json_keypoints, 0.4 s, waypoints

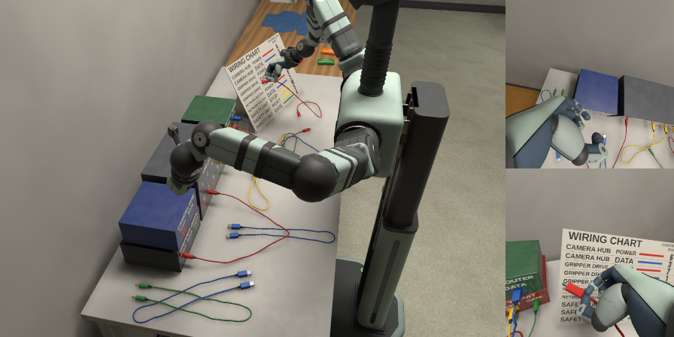R 417 -426 1024, 36 46 -81, 68 -73 -12, 0, tips 14 30 91, 16 44 92, 6 37 52, -8 36 47. L 479 315 1152, -11 -84 -53, -64 -35 69, 16, tips 14 -20 90, 14 -59 91, 5 -37 62, -8 -34 55. Base. Camera 138 1079 1867, 17 -74 -65, -98 -22 -1
{"right": {"points": [374.2, -481.4, 1121.1, 410.7, -418.4, 1025.2, 424.2, -433.0, 1022.8], "thumb": [14.4, 29.8, 90.8], "index": [15.8, 43.9, 92.2], "middle": [5.7, 37.5, 52.4], "ring": [-8.5, 35.8, 46.5]}, "left": {"points": [492.6, 415.9, 1215.4, 467.7, 308.8, 1164.2, 490.4, 321.2, 1139.5], "thumb": [14.3, -19.7, 90.1], "index": [14.0, -59.4, 91.4], "middle": [5.4, -36.9, 62.1], "ring": [-8.5, -33.5, 55.4]}, "base": [0.0, 0.0, 0.000]}

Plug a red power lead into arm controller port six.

{"right": {"points": [436.7, -414.5, 1126.1, 485.9, -357.7, 1032.1, 495.8, -375.1, 1028.9], "thumb": [16.2, 40.6, 84.8], "index": [18.0, 34.0, 85.2], "middle": [5.6, 37.5, 52.3], "ring": [-8.4, 34.9, 47.3]}, "left": {"points": [492.7, 415.8, 1215.4, 467.7, 308.6, 1164.4, 490.6, 321.1, 1139.5], "thumb": [14.3, -19.5, 90.1], "middle": [5.4, -37.1, 62.2], "ring": [-8.5, -33.7, 54.9]}, "base": [-0.2, 0.1, 0.000]}
